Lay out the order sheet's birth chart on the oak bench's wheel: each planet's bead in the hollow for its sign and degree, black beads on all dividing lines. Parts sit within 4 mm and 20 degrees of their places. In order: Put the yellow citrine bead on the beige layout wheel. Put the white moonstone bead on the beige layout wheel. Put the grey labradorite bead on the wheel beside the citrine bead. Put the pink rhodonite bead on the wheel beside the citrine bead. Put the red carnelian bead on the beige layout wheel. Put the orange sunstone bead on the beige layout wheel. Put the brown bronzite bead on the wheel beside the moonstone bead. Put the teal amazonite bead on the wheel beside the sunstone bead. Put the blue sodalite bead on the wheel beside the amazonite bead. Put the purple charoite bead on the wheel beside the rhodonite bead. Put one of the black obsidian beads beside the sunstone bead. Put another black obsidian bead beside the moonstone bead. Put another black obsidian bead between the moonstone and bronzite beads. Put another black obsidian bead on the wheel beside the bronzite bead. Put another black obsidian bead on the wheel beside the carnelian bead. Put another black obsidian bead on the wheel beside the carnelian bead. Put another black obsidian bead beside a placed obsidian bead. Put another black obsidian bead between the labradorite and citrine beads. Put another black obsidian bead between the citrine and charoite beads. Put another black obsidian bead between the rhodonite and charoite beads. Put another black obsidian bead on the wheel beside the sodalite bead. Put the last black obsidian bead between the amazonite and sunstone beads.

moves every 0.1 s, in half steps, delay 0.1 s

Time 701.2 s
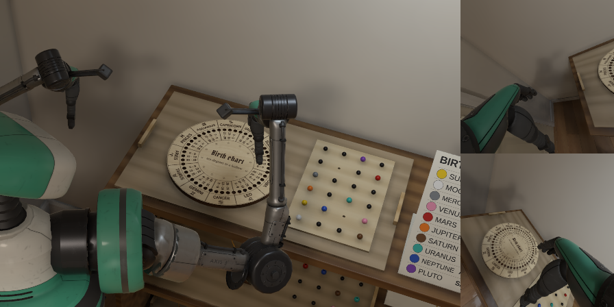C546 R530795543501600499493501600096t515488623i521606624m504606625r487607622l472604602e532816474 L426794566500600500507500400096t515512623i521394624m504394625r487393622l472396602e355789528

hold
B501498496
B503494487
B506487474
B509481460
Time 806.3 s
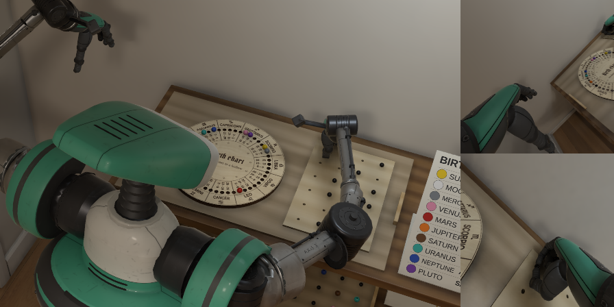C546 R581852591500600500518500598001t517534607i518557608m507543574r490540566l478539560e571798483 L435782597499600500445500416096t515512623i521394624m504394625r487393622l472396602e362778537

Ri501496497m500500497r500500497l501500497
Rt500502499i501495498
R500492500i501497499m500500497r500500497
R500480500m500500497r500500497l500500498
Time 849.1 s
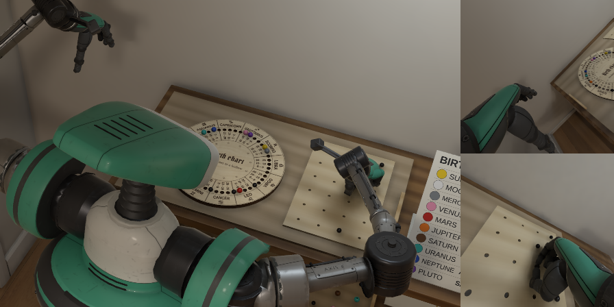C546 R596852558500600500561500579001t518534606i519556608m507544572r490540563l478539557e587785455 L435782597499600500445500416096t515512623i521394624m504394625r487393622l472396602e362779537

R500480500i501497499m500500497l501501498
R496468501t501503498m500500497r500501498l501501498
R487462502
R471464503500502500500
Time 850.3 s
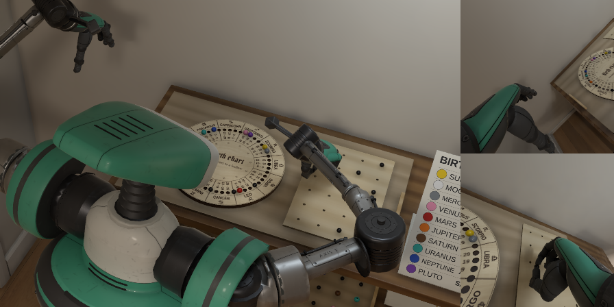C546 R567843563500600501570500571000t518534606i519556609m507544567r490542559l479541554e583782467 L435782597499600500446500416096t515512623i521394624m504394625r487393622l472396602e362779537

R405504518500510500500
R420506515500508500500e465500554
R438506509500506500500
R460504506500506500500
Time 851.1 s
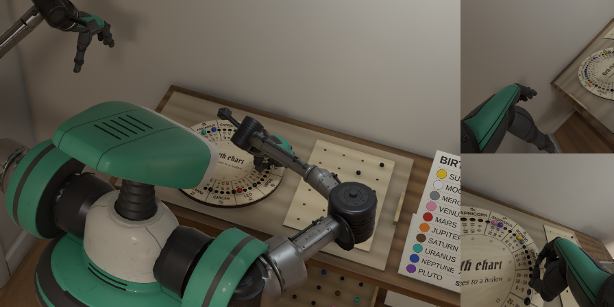C546 R542845568500600501577500564000t518534606i519556609m507544567r490542559l479541554e573783483 L435782597499600500445500416096t515512623i521394624m504394625r487393622l472396602e362778537

hold
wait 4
R502508499
R502516499
R503522498
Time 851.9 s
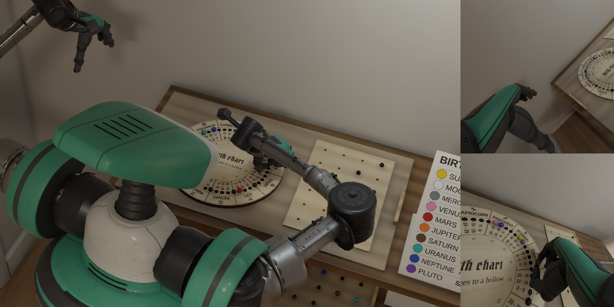C546 R542846568500600501577500564000t518534606i519556609m507544567r490542559l479541554e573783483 L435782597499600500446500416096t515512623i521394624m504394625r487393622l472396602e362778537

R502522499t500502499i500497498
R502518499t500501500i500499500
R500512500t500499500i500501500
Rt500498500
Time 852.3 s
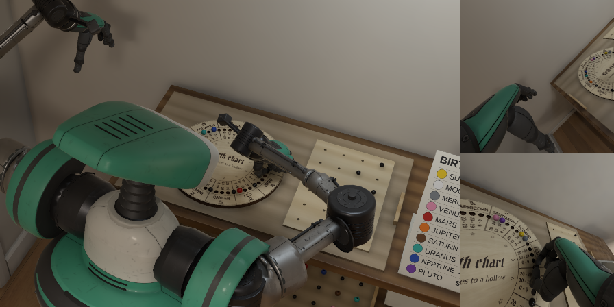C546 R542850568500600500577500564001t518534607i518556609m507544567r490542559l479541554e573785483 L435782597499600500446500416096t515512623i521394624m504394625r487393622l472396602e362778537

Rt500498500i500502499
Rt500497501i500503500
Rt500494501i499507500m500500501r500500501l500500501
Rt500495500i499508500m500500504r500499503
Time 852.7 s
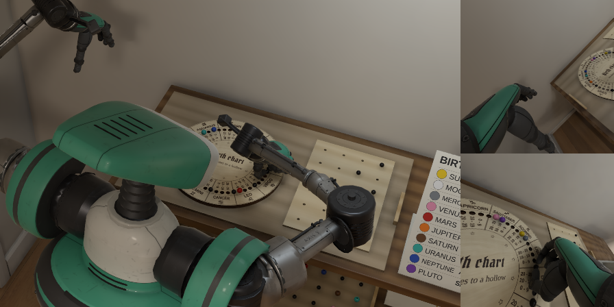C546 R542850568500600500577500564005t518531607i518559609m507544567r490542559l479541554e573786483 L435782597499600500445500416096t515512623i521394624m504394625r487393622l472396602e362778537

Rt500498499i499506499m500500506r500499505l500500503
Rr500499505
R500494500m500500504r500499503
R500484500r500500502l500500502
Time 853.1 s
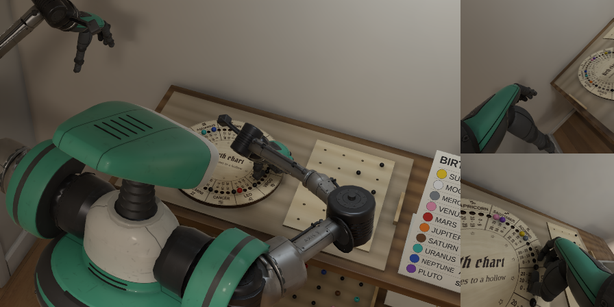C546 R542850568500600501577500564012t518528606i517566608m507544572r490540564l478540556e573786483 L435782597499600500445500416096t515512623i521394624m504394625r487393622l472396602e362778537

R502474496
R509468489r500500501
R520470476e518480477
R534478461l501499501e528480460
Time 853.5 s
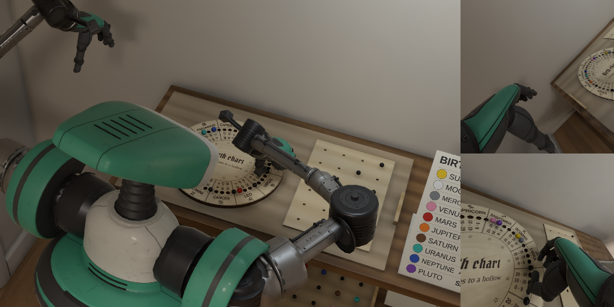C546 R543845567500600501577500564012t518528606i517566608m507544574r490540566l478540558e574784482 L435782597499600500445500416096t515512623i521394624m504394625r487393622l472396602e362778537

R550488443
R566494427
R575498416l500499501
R577500412e540496394
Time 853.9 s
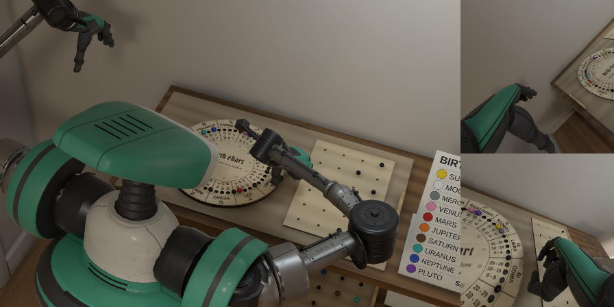C546 R554843555500600501577500564012t518528606i517566608m507544574r490540566l479540559e582782470 L435782597500600500445500416096t515512623i521394624m504394625r487393622l472396602e362778537

R577500412e533494387
R577500412e523496386
R575502416e514502388
R571508421e506506391
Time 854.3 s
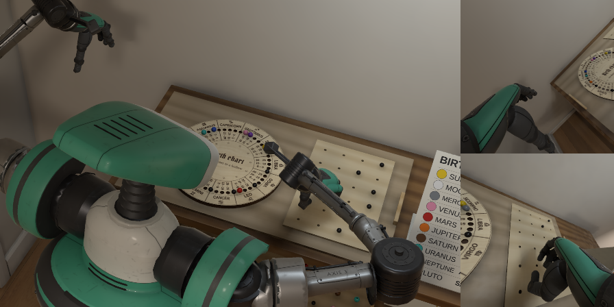C546 R570843537500600501577500564012t518528606i517566608m507544574r490540566l478539560e589781448 L435782597500600500445500416096t515512623i521394624m504394625r487393622l472396602e362778537

R561510433e498506411
R547514448
R530512467
R518508480
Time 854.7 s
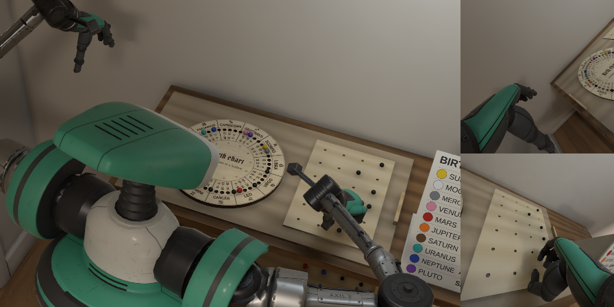C546 R581846524500600500577500564012t518528606i517566608m507544574r490540566l478539560e589783427 L435782597500600500445500416096t515512623i521394624m504394625r487393622l472396602e362779537

R509504489
R504502495
hold
hold
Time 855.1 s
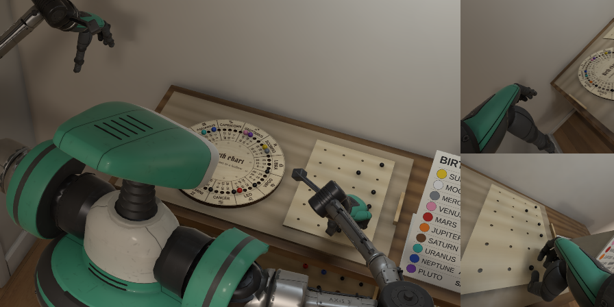C546 R583846523500600500577500564012t518528606i517566608m507544574r490540566l478539560e589783425 L435782597499600500445500416096t515512623i521394624m504394625r487393622l472396602e362779537

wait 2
R500508503
R498516504
R498524504
R498524501t500503500i501497500
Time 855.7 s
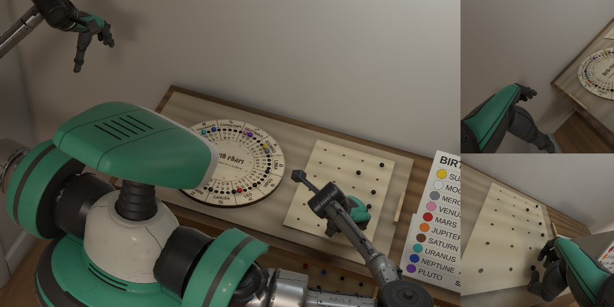C546 R582848523500600500577500564012t518528606i517566608m507544574r490540566l478539560e589783426 L435782597499600500445500416096t515512623i521394624m504394625r487393622l472396602e362779537

R500518500t500505500i501495500
R500510500
R500504500i500495500
Ri500495500
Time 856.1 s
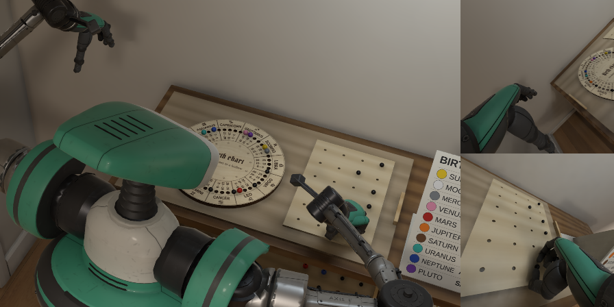C546 R582852523500600500577500564005t518532606i518561608m507544574r490540566l478539560e589784427 L435782597499600500445500416096t515512623i521394624m504394625r487393622l472396602e362779537

Rt500501500i501495500
Rt500502500i501495500
Rt500503500i501495500
Rt500500499i500499499
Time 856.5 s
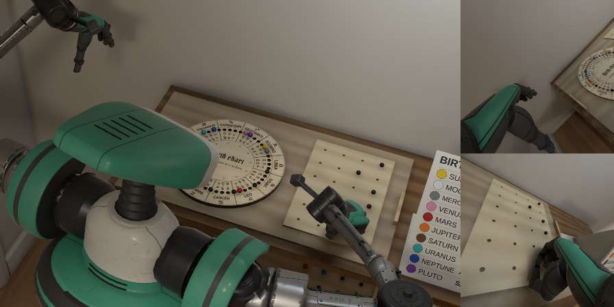C546 R582852523500600500577500564001t518534607i519556609m507544574r490540566l478539560e589784427 L435782597499600500445500416096t515512623i521394624m504394625r487393622l472396602e362779537

Rt500502498i500497497m500500498r500500498l501501498
Rm500500497r500500497
Rt500504499i500497499l501500497
R500492500t500503499m500500497r500500497l500500498
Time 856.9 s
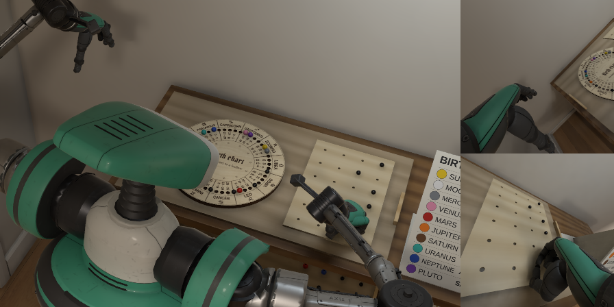C546 R582852523500600500577500564001t518534606i519556607m507544572r490540564l479540558e589784427 L435782597499600500445500416096t515512623i521394624m504394625r487393622l472396602e362779537

R499482498m500500497r500500497l500500498
R497470502m500500497l500500498
R492464510500504500500
R483464524499506498500m500500497r500501498l500501498
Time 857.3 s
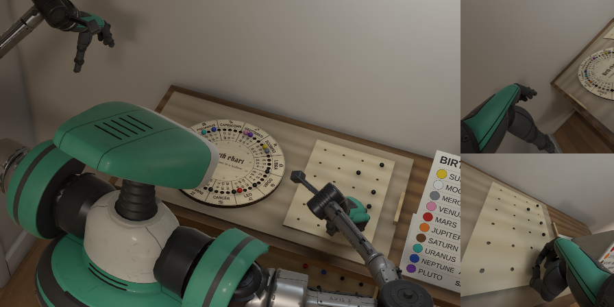C546 R582848524500600500577500564000t518534606i519556608m507544568r490540561l479539555e589784426 L435782597499600500445500416096t515512623i521394624m504394625r487393622l472396602e362779537

R471474542500510500500
R459484563500516500500e502488594
R447494581500520500500e494488624
R439496591499522498500
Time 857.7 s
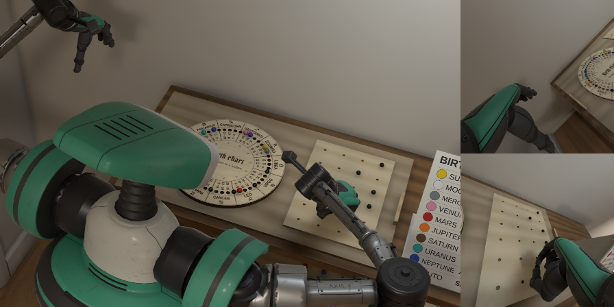C546 R576843533500600500582500557000t518534606i519556608m507544566r490541560l478540554e589782437 L435782597499600500445500416096t515512623i521394624m504394625r487393622l472396602e362778537

R436500594500524500500
R435498595500524500500
R436500594500524500500e448502624
R435500592500524500500e436502621
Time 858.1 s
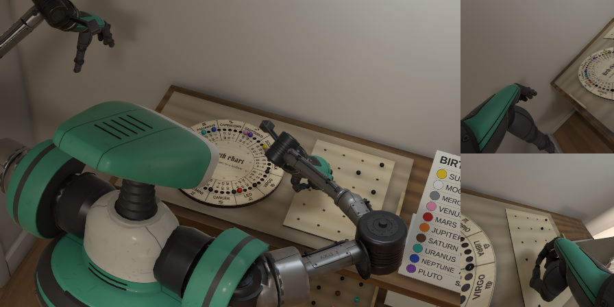C546 R563843552500600500590500543000t518534606i519556608m507544566r490541560l478541554e584782464 L435782597499600500446500416096t515512623i521394624m504394625r487393622l472396602e362778537

R436498594500524500500e428506609
R437500591500524500500e417510602
R440502586500522500500e412510591
R448504573502518499500
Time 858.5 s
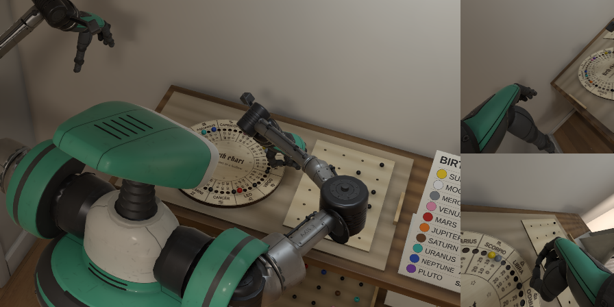C546 R551843570500600499596500527000t518534606i519556608m507544566r490541560l478541554e570783487 L435782597499600500445500416096t515512623i521394624m504394625r487393622l472396602e362778537

R461506556503514500500
R476506536503510500500
R488504521
R495502511502502499500
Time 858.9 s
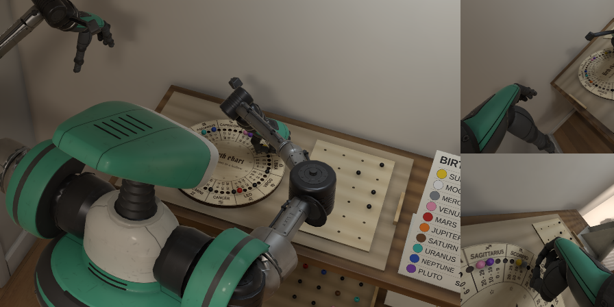C546 R543845581500600500598500517000t518534606i519556608m507544566r490541560l478541554e554785500 L435782597499600500446500416096t515512623i521394624m504394625r487393622l472396602e362778537

hold
R500500503
Ri501496498r500501499
hold
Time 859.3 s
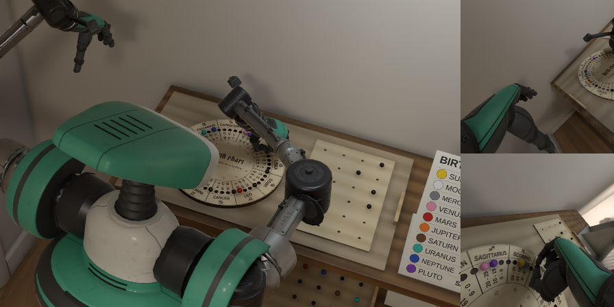C546 R543845582500600500599500517000t518534606i519556608m507544566r490541560l478541554e554786500 L435782597499600500445500416096t515512623i521394624m504394625r487393622l472396602e362778537

hold
hold
hold
R502506499
R504514499
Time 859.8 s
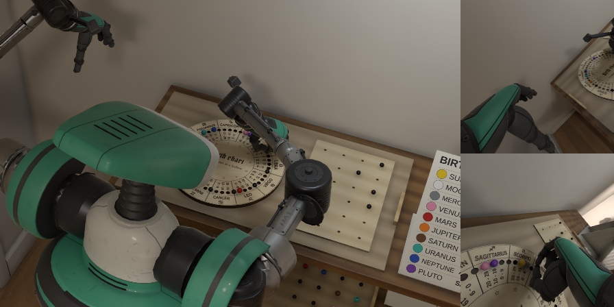C546 R543845582500600500599500517000t518534606i519556608m507544566r490542559l478541554e553786500 L435782597499600500446500416096t515512623i521394624m504394625r487393622l472396602e362778537

R504522499
R503522500t500501499i500497498
R500518500t500501500i500499500
R500510500t500499500i500501500
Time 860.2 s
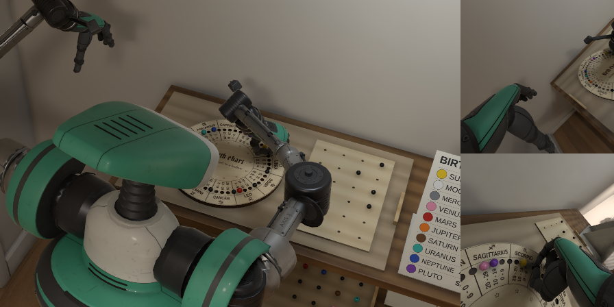C546 R544849582500600500599500517000t518534606i519556608m507544566r490542559l478541554e553788500 L435782597499600500446500416096t515512623i521394624m504394625r487393622l472396602e362778537

Rt500498500
Rt500498500i500502500
Rt500497500i500503500
Rt500494501i499507499m500500501r500500501l500500501
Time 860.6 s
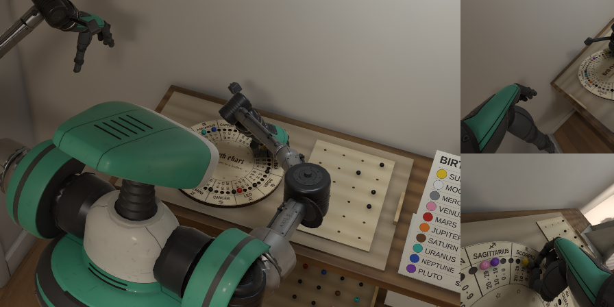C546 R544850582500600500598500517003t518533606i519557608m507544566r490542559l478541554e553788500 L435782597499600500446500416096t515512623i521394624m504394625r487393622l472396602e362778537

Rt500496500i499508499m500500505r500500502l500500502
R500500500t500498500m500500506l500500503
Rm499500506r500500502
R499494498r500500502
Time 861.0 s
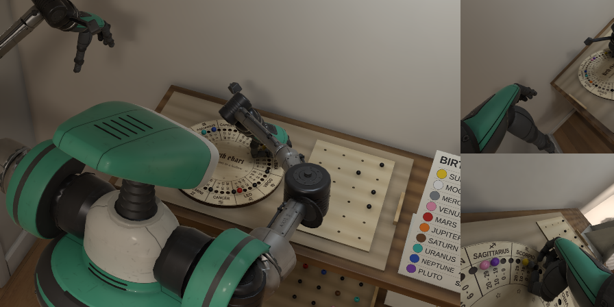C546 R544850582500600500598500517011t518528606i518565608m507544570r490542561l478540555e553788500 L435782597499600500445500416096t515512623i521394624m504394625r487393622l472396602e362778537

R499484498m500500502l500500502
R504474499r500500502
R512470496500496500500m500500501r500500502
R529472492500492500500i500499500r500500502e527478483
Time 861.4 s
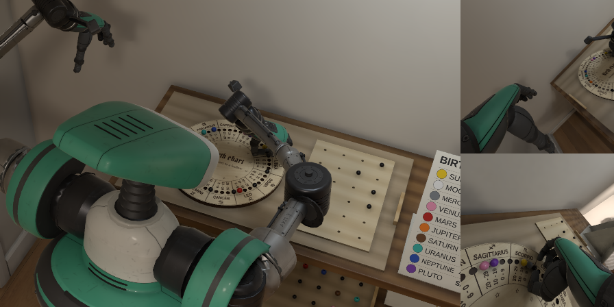C546 R544848582500600500598500517011t518528606i518566608m506544573r490542563l478540558e554787500 L435782597499600500445500416096t515512623i521394624m504394625r487393622l472396602e362778537

R550478487500486500500l501499501
R572486484500480500500r500499501
R593492479500474500500r500499501
R606496477500470500500r500499501l500499501e571492433
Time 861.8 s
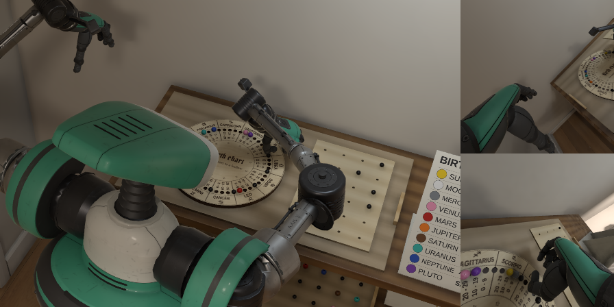C546 R553843580500600500597500526011t518528606i518565608m506543574r490541565l479540559e561784495 L435782597500600500445500416096t515512623i521394624m504394625r487393622l472396602e362778537

R610498476500468500500e565492430
R609500475501468502500e558494430
R609500475501470502500e551498430
R608502476502470499500e543502436
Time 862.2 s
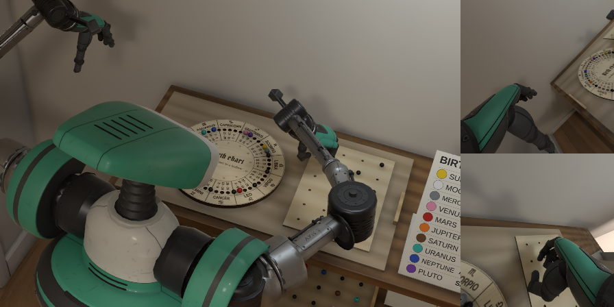C546 R574843575500600500589500546011t518528606i518565608m506543574r490540566l478539560e574783481 L435782597500600500445500416096t515512623i521394624m504394625r487393622l472396602e362778537

R602506478502472499500e534506444
R587510481502476499500e524506454
R565512484500482500500
R542510490500488500500
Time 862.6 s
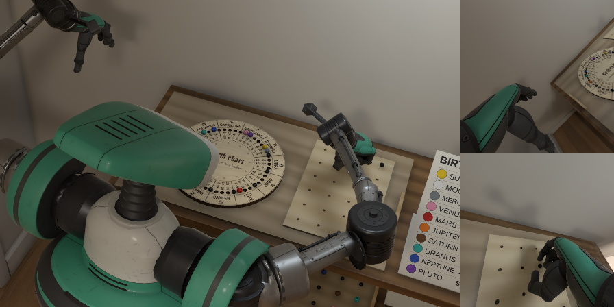C546 R596845571500600500577500564011t518528606i518565608m506543574r490540566l478539560e582784469 L435782597499600500445500416096t515512623i521394624m504394625r487393622l472396602e362778537

R524510493500494500500
R513506498502496499500
hold
hold
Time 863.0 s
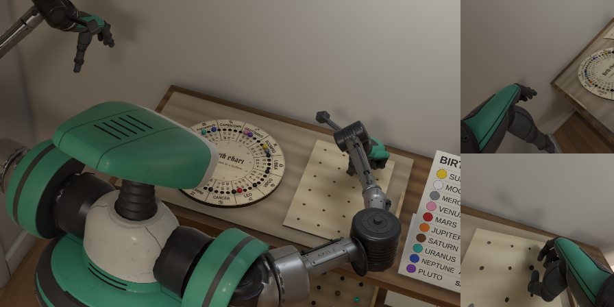C546 R600846569500600500574500567011t518528606i518565608m506543574r490540566l478539560e583785468 L435782597499600500445500416096t515512623i521394624m504394625r487393622l472396602e362778537

hold
hold
R500500500
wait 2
R498508501
R497516502
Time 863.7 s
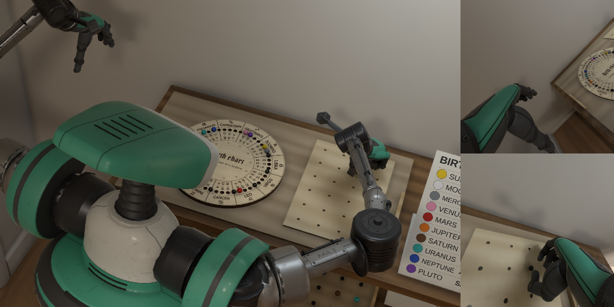C546 R601847570500600500574500567011t518528606i518565608m506543574r490540566l478539560e583785468 L435782597499600500446500416096t515512623i521394624m504394625r487393622l472396602e362778537

R497524502
R498524501t500503500i500497500
R499520498t500505500i500495500
R500512500
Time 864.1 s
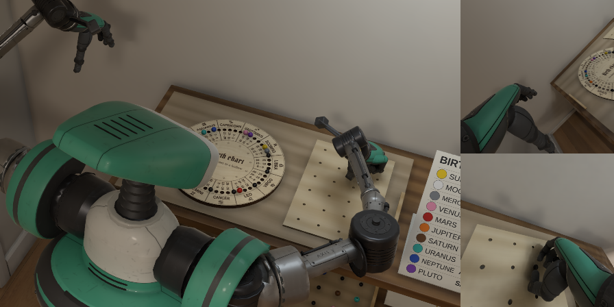C546 R600851570500600500574500567009t518529606i518564608m506543574r490540566l478539560e582787469 L435782597499600500445500416096t515512623i521394624m504394625r487393622l472396602e362778537

R500504500i501495500
Rt500502500i501495500
Ri501495500
Rt500502500i500495500
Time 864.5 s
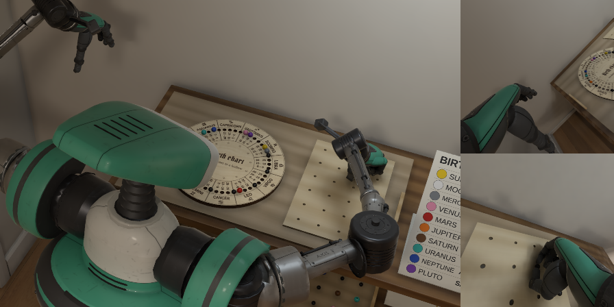C546 R600852570500600500574500567002t518534607i519558608m506543574r490540566l478539560e582787469 L435782597499600500445500416096t515512623i521394624m504394625r487393622l472396602e362778537

Rt500499499i500499499
Rt500501498i500498498m500500499r500500499l501501499
Rm500500497r500500497l501500497
Rt500503499i500497499
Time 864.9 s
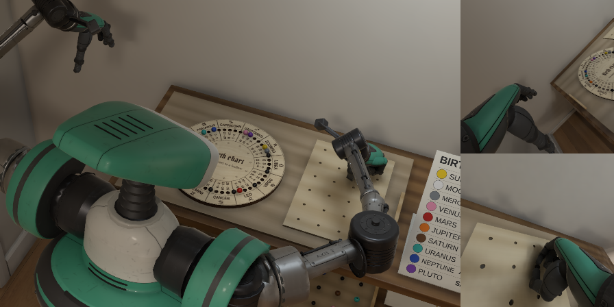C546 R600852570500600500574500567002t518533606i519557607m506543573r490540565l479539559e582787469 L435782597499600500445500416096t515512623i521394624m504394625r487393622l472396602e362778537

Rm500500497r500500497l500500497
R500492500m500500497r500500497l500500497
R499480498t500503499m500500497
R496468501i500497499m500500497r500501498l500501498
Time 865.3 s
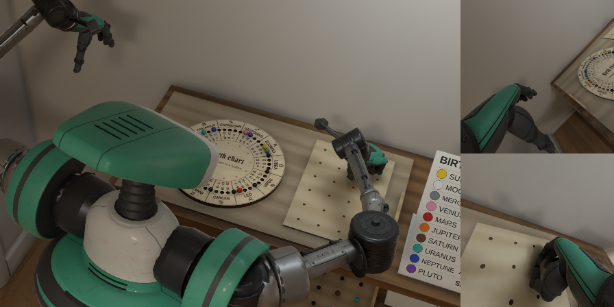C546 R600851570500600500574500567001t518534606i519556608m506544569r490540561l479539555e582787469 L435782597499600500445500416096t515512623i521394624m504394625r487393622l472396602e362778537

R488462504
R472464510
R454472518e493482517
R433484527498498501500e485486528
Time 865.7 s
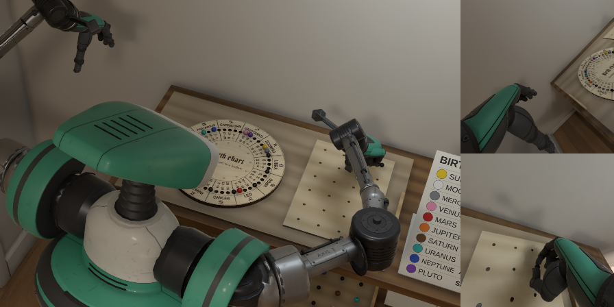C546 R597845571500600500574500567001t517534606i519556608m506544567r490541560l479540554e582785469 L435782597499600500446500416096t515512623i521394624m504394625r487393622l472396602e362778537

R415492535e479492539
R401498540500498500500e472498547
R399500541500498500500e468500552
R399498541500498500500e463500552
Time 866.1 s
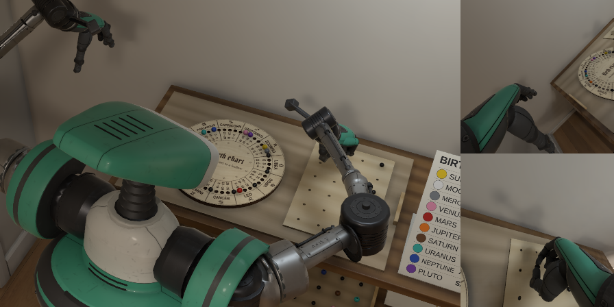C546 R577843579500600500573500568001t517534606i519556608m506544567r490541560l479540554e577783478 L435782597499600500445500416096t515512623i521394624m504394625r487393622l472396602e362778537

R400500538500498500500e461502552
R398500540500498500500e455502554
R399500541500498500500e447502557
R401502540500498500500e445504553
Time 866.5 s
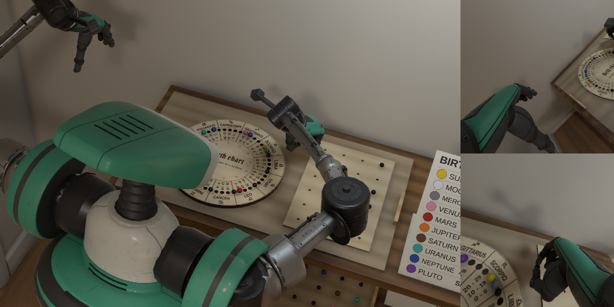C546 R560843586500600500572500569001t517534606i519556608m506544567r490541560l479540554e570783486 L435782597499600500446500416096t515512623i521394624m504394625r487393622l472396602e362779537

R407502538500498500500e442504550
R421506531500498500500e448506541
R440506522e459506531
R462506515e472504520
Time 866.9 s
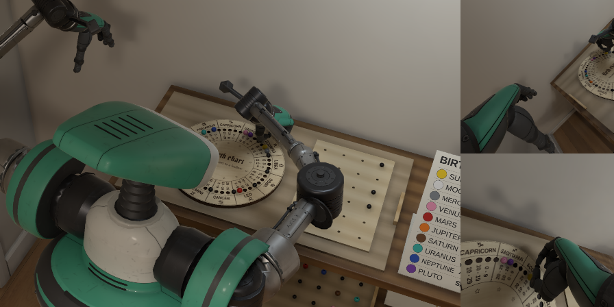C546 R542844593500600500571500570001t517534606i519556608m506544567r490541560l479540554e559784497 L435782597499600500445500416096t515512623i521394624m504394625r487393622l472396602e362779537

R477504509
R489502505
hold
hold
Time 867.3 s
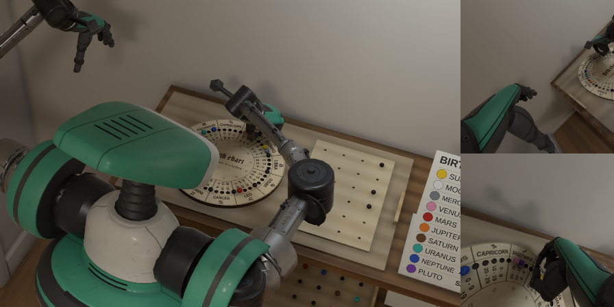C546 R538845595500600500571500570001t517534606i519556608m506544567r490541560l479540554e555785499 L435782597499600500446500416096t515512623i521394624m504394625r487393622l472396602e362779537

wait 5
R500506500
R501514502i501496498m500501499r499501499
R501522502
R500522500t500502499i500497498r500500499
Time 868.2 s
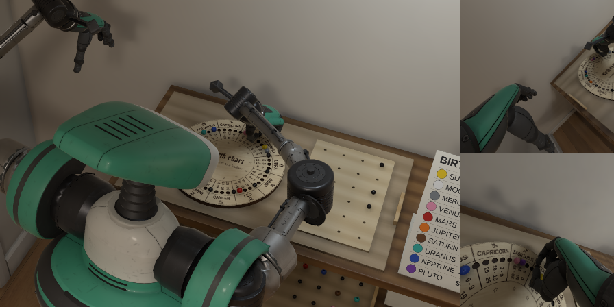C546 R538846595500600500571500570001t517534606i519556608m506544567r490541560l479540554e555785500 L435782597499600500445500416096t515512623i521394624m504394625r487393622l472396602e362779537

R500518500t500501500i500499500m500499500r501500500
R500512500t500499500i500501500m500499501r501499501
Rt500498500i500502500
Rt500497500i500502499
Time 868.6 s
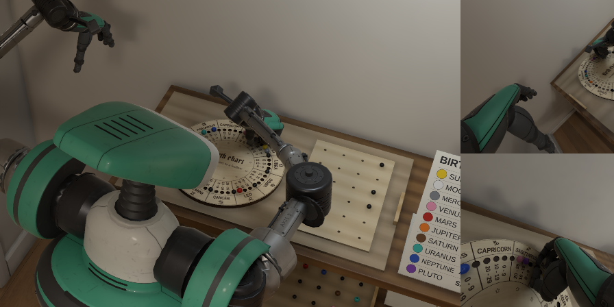C546 R538850596500600500571500570001t517534607i519556608m506544567r491541559l478540554e554787500 L435782597499600500446500416096t515512623i521394624m504394625r487393622l472396602e362779537

Rt500497501i499503500
Rt500495500i499507500m500500501r500500501l500500501
Ri499507500m500500502r499500502l500500502
Rt500498500m500500505r499500503l500500503
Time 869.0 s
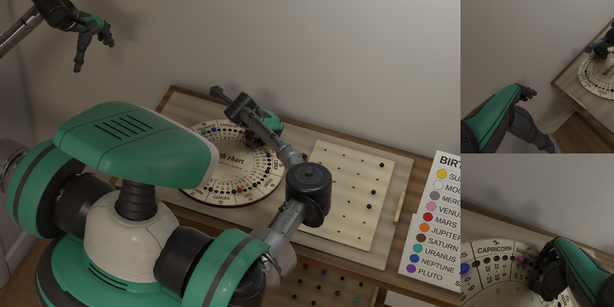C546 R538850596500600500571500570007t517530607i518560608m506543567r491541560l478540554e554788500 L435782597499600500445500416096t515512623i521394624m504394625r487393622l472396602e362779537

Rm500500505r499501503l500500503
R500494500t500501500m500500505r500500502
R500484500r500500502l500500502
R505474497
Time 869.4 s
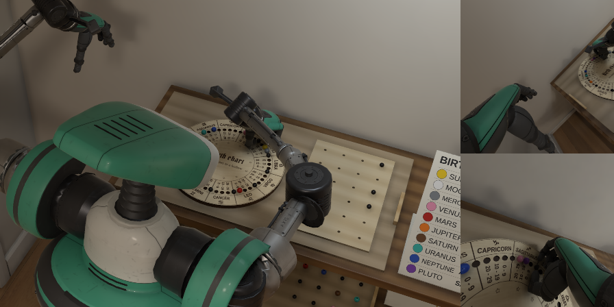C546 R538850596500600500571500570011t517528607i517565608m506543573r490541563l478540557e554787500 L435782597499600500445500416096t515512623i521394624m504394625r487393622l472396602e362779537

R511468492r500500502
R526470482l501499501
R542478473r500499501
R566486461e555486457
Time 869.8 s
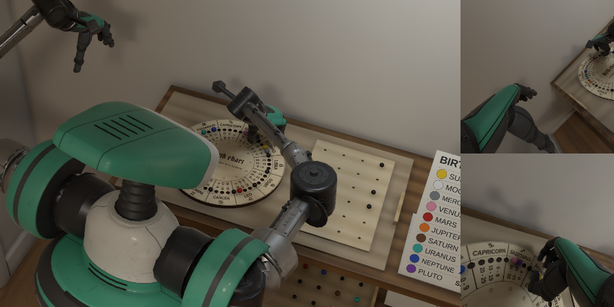C546 R540845594500600500571500570011t517528606i517566608m506543574r490541565l478540559e557785498 L435782597500600500445500416096t515512623i521394624m504394625r487393622l472396602e362779537

R583494451e564486445
R595498443e567490436
R597502439e564496431
R596498442e557496428
